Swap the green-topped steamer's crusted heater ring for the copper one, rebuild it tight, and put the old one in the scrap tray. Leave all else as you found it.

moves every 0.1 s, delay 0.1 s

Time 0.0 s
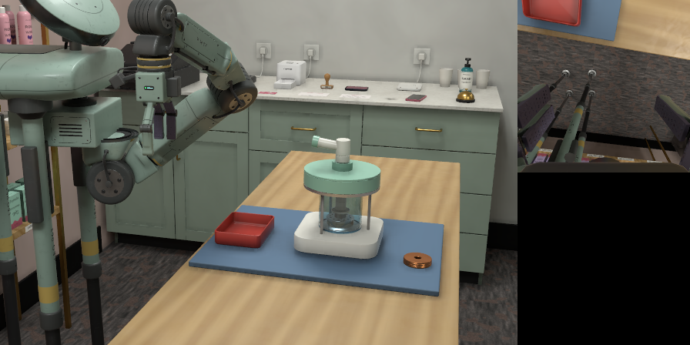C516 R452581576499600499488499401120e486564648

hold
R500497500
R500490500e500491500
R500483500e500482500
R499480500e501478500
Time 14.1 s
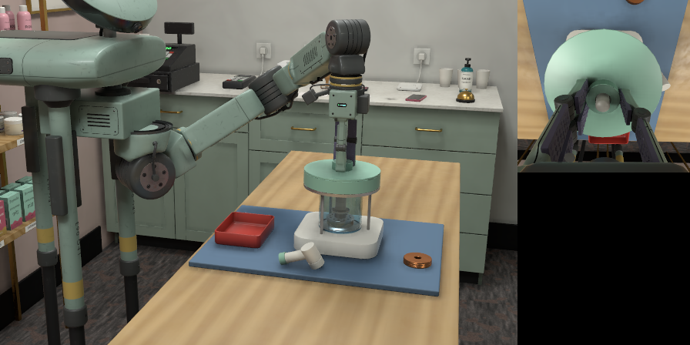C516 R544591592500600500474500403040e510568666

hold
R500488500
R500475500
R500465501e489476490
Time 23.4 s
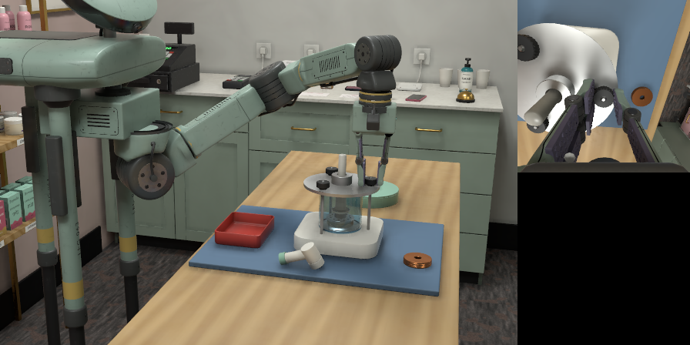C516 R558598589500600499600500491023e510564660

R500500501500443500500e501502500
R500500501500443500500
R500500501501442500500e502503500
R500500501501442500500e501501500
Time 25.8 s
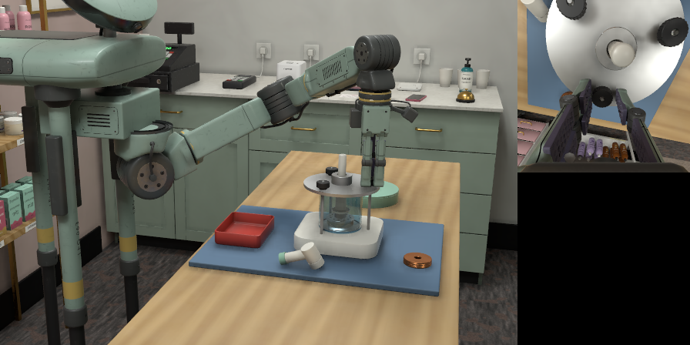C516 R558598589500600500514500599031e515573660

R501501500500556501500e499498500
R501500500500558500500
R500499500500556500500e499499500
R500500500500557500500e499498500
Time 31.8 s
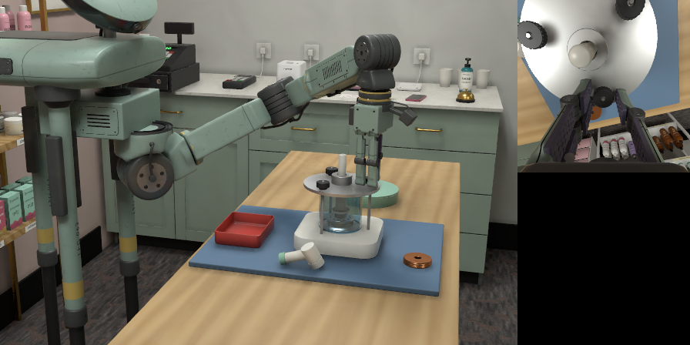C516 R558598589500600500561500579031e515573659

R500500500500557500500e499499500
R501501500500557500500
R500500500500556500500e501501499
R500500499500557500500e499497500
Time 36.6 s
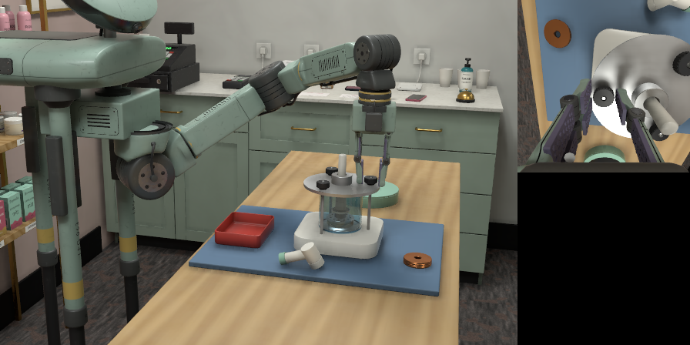C516 R558598589500600500402500519031e510565660

R500500500500554500500
R500500500501557500500
R500500500501557500500
R500500500500558501500
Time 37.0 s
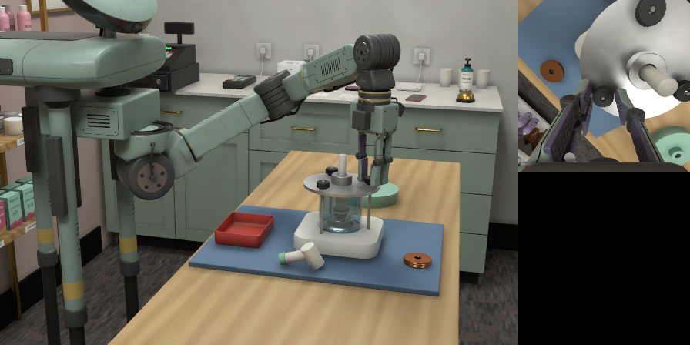C516 R558598589500600500444500583031e513570660

R500500500500558501500e504507499
R500500500500556500500e501502500
R500500500500556500500
R500500500500557500500e500499500
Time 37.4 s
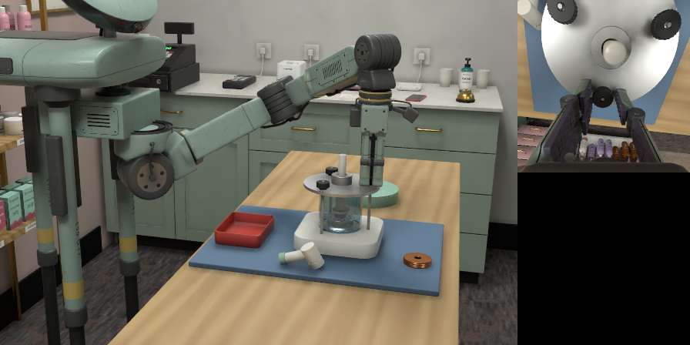C516 R558598589500600500524500597031e515573659

R501500500500557500500
R500500500500556500500e501501499
R500501499500557500500e499498500
R500500500500557500500
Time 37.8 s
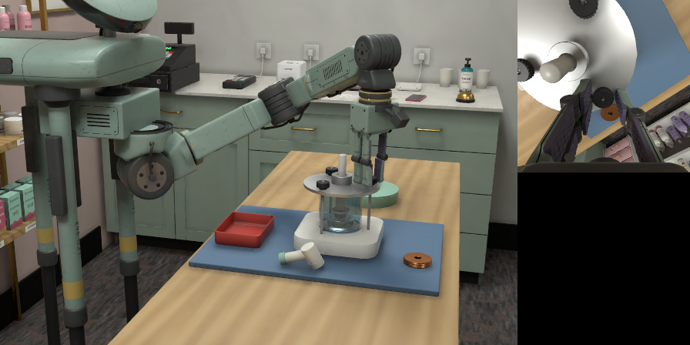C516 R558598589500600500588500547031e515574659

R500499500500556500500e500499499
R501500500500556500500e499498500
R500500500500557500500
R500500500500556500500e499499501
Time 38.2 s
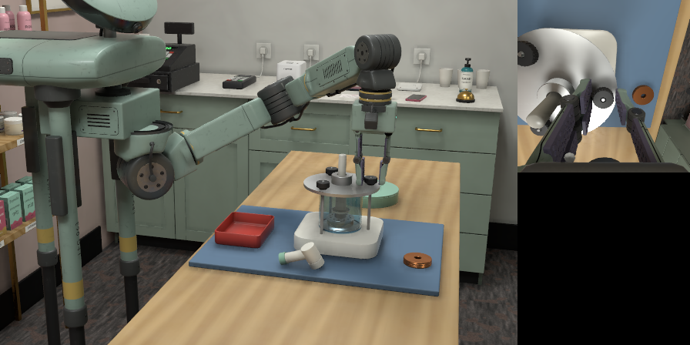C516 R558598589500600500594500466031e515573659

R500501499500558500500
R500500500500557500500e501501499
R500500500500557501500e499497500
R500500500501557500500
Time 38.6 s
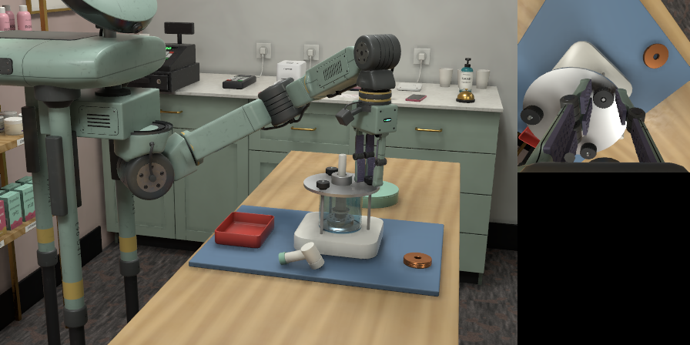C516 R558598589500600499538499407031e515574659

R499500500500557500500e500499500
R499500500500554500500e499498500
R500500500500541500500
R500500500500526500500
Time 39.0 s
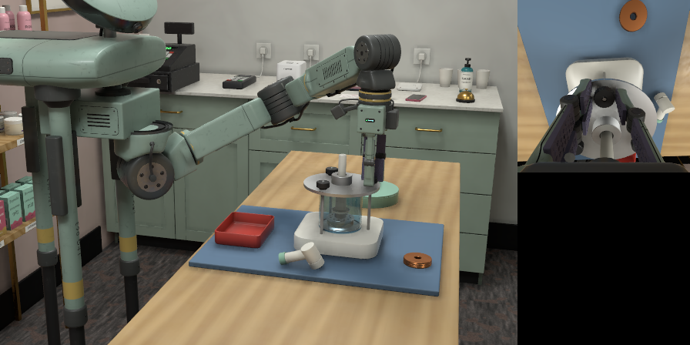C516 R558598589500600500460500408031e515573659

R500500500500513500500
R500500500
hold
hold
R500500500500496500484
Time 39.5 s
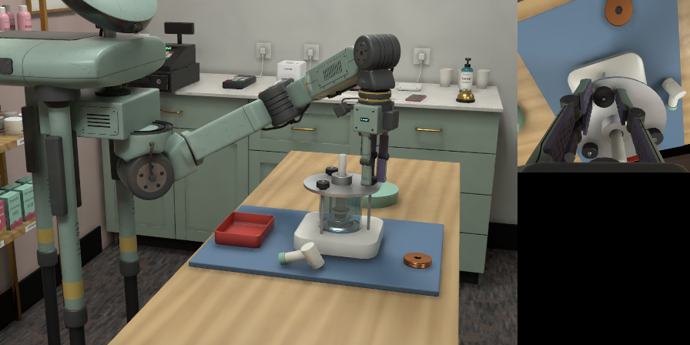C516 R558598589500600500445500417031e515574659

R500500500500489500500
R500500500500471500500
R500500500500454500500
R500500500500444500500
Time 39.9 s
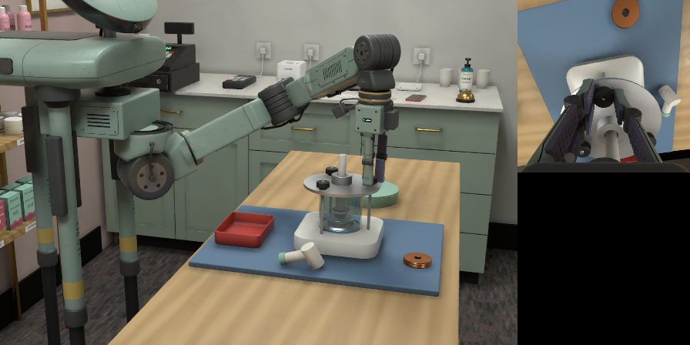C516 R558598589500600500463500407024e515573659

R501500500500443500500e491484502
R501500500500443500500
R501500501500444500500
R501500501500443500500
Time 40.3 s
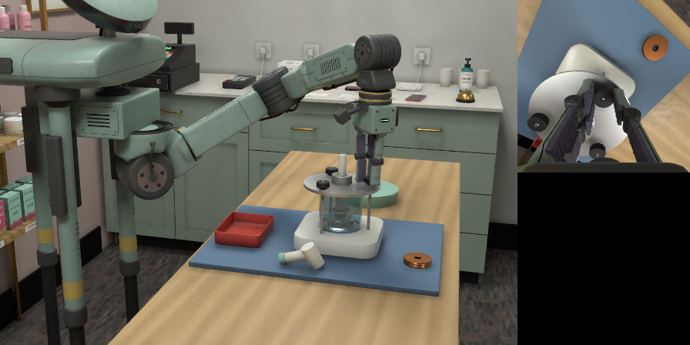C516 R558598589500600500543500410023e512567660

R501500501500443500500e497495500
R500500501500442499500
R500500501500443499500e500500501
R500500501500442500500
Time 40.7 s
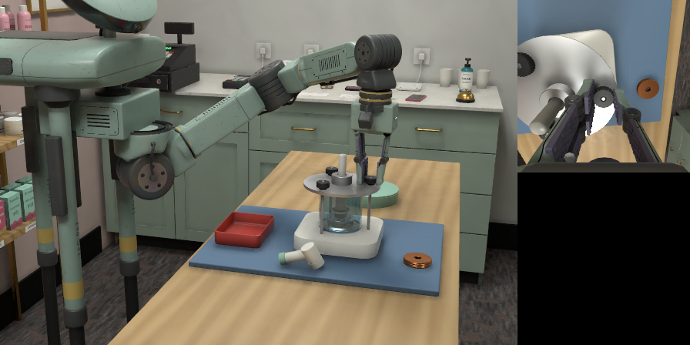C516 R558598589500600499596500471023e509564660

R500500501500444500500e502503500
R500500501501444500500e501501500
R500500501501444500500e502503500
R500500501501442499500e499499500
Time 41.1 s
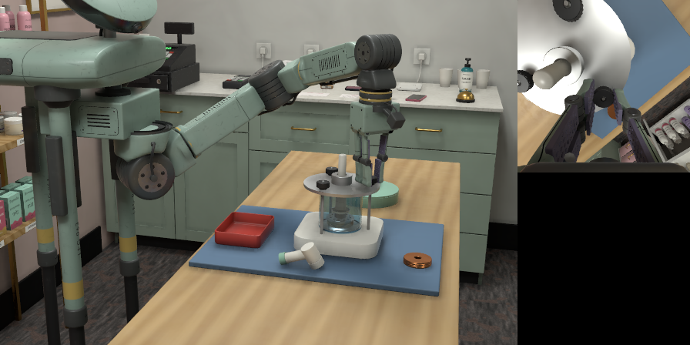C516 R558598589500600499586501552023e510564660

R500500501500443500500e501502500
R500500501500443500500e499499500
R500499501501444500500e501502500
R500499501501443500500
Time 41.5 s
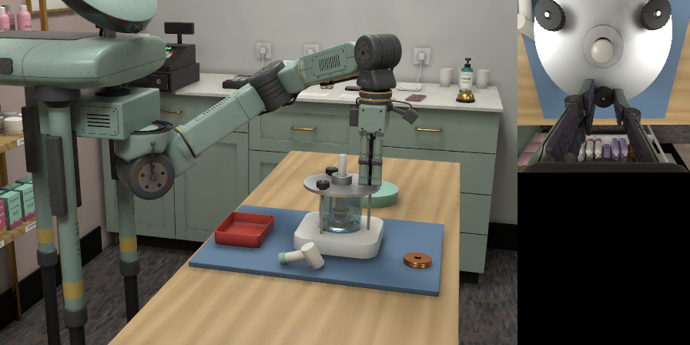C516 R558598589500600499518501598023e509564660

R500499501501443500500e499499500
R500499501501443500500e500500499
R500499501501443500500e501502500
R499500500500443500500e500500500
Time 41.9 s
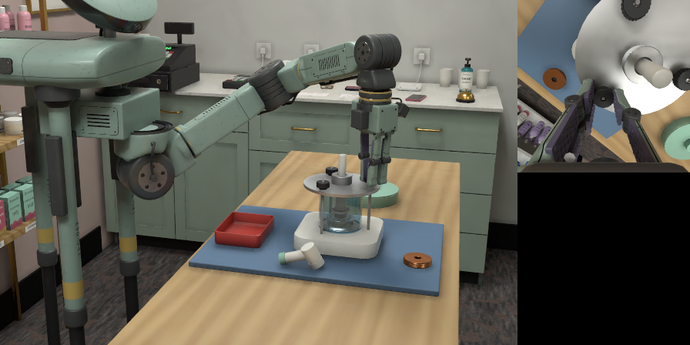C516 R558598589500600499439500580023e509564660

R500500500500447500500
R500500500500462500500
R500499500500481500500
R500498500500492500500
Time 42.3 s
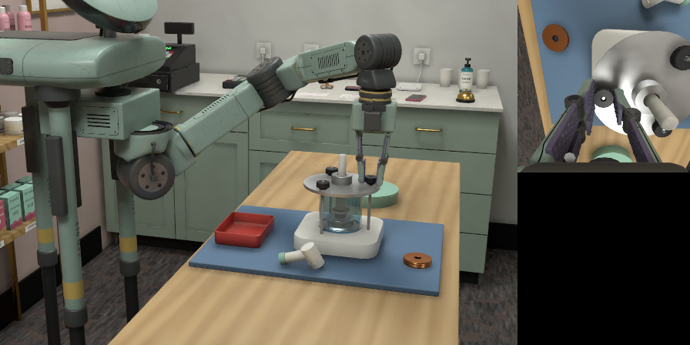C516 R558598589500600500402500520023e508562660

R500496500
hold
R500498500
hold
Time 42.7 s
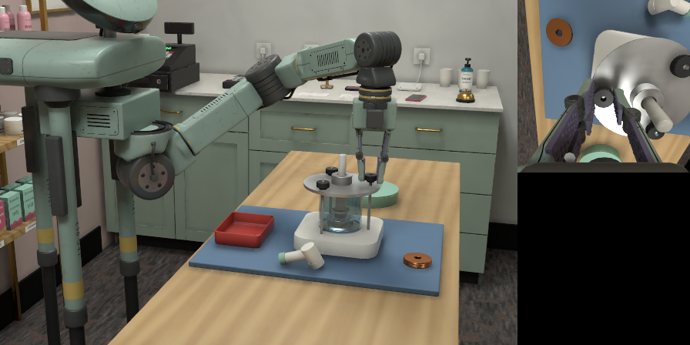C516 R558597589500600499401500512023e508561660

hold
R500489501500501500500
R501480503500505500500
R503478512500519500500
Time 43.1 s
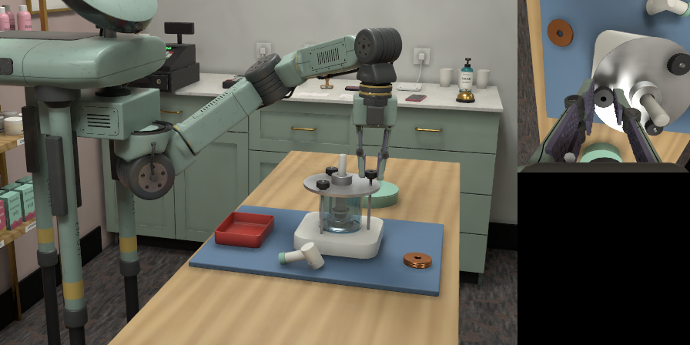C516 R558593589500600500401500514023e507560659

R506484521500535500500
R509493528500546500500
R509502531500550500500
R509508532501553500500
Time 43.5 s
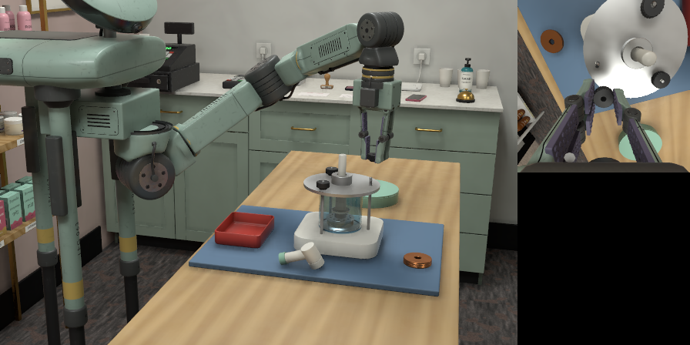C516 R561588599500600499422500562023e507562661

R509511531501552500500e505523519
R509515531500553500500
R510518532500553500500e498516522
R509519532500553500500e493510522
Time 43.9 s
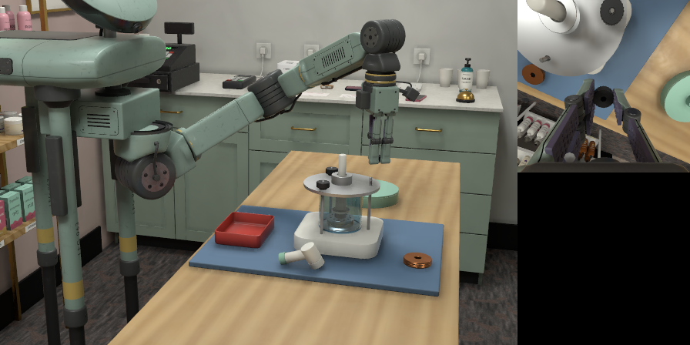C516 R564594612500600499487501599023e509571670

R509521532501554500500e491507521
R509525532500553500500e492510521
R509527531500553500500e491510521
R509531531500552500500e491513521
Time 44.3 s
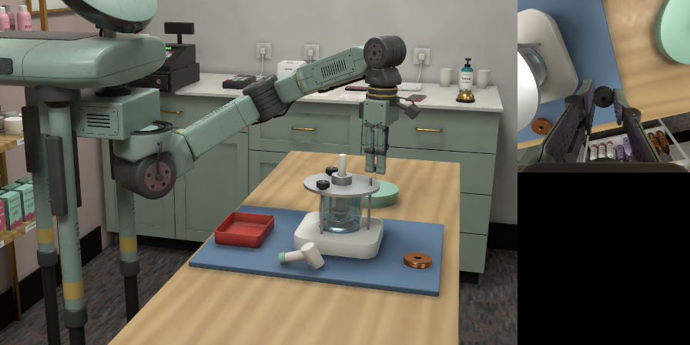C516 R568603626500600500560500580023e506575680

R509535530500551500500e491512520
R509542529500548500500e491515520
R507544524500540500500e494520518
R504543516500527500500
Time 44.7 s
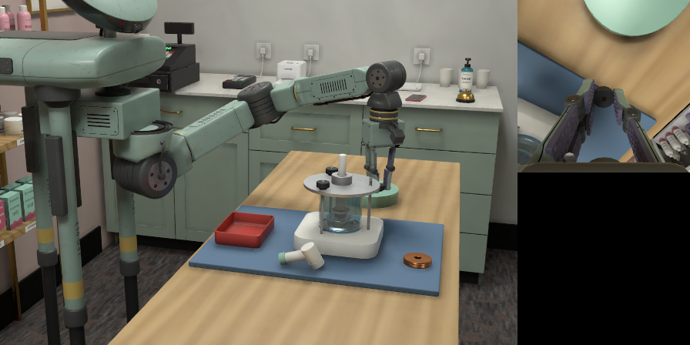C516 R572619638500600500598500521023e502581688

R502539508500515500500
R501529503500507500500
R501515500
R500506500
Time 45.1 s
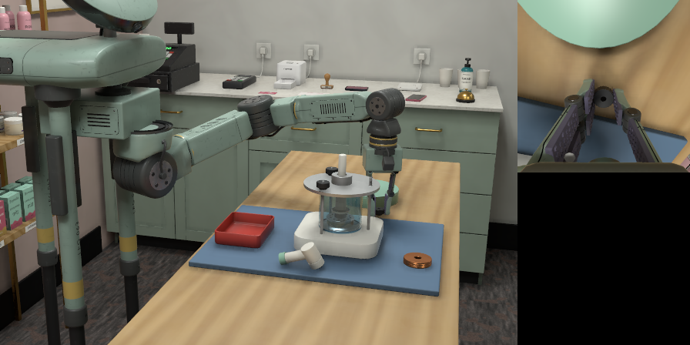C516 R573634641500600500600500500023e501590693

hold
hold
R500501500500500500510
hold
hold
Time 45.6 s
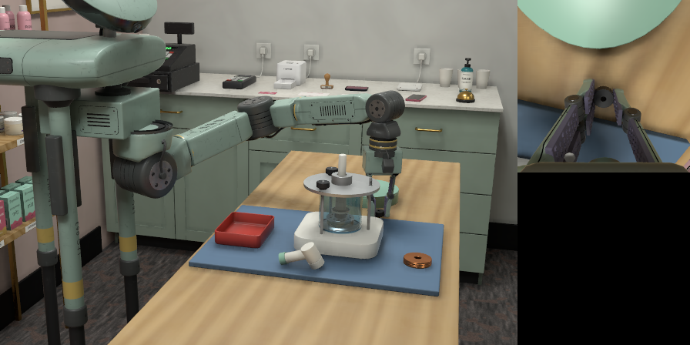C516 R573635641500600500600500500024e501590693

hold
hold
hold
R500489500
R498476499500502500500
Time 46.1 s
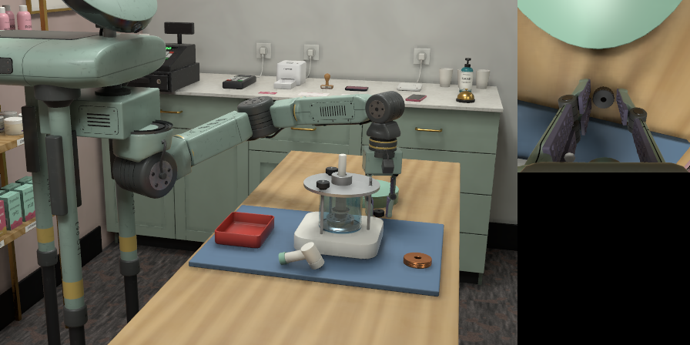C516 R573635641500600500600500500033e501590693

R494464494500511500500
R489458488500521500500
R484456484500529500500e497474491
R481457480500535500500e495471490
